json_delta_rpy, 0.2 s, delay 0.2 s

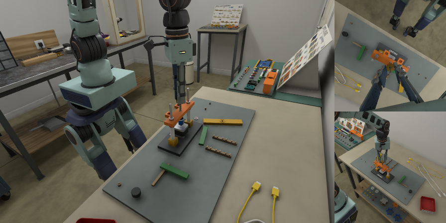R 442 -4 188, 0 0 -100, -70 71 0, 25. Base. Camera 714 -480 475, -48 70 -53, 85 53 -7

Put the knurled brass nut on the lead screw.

{"arm": {"grip": 0.29}}
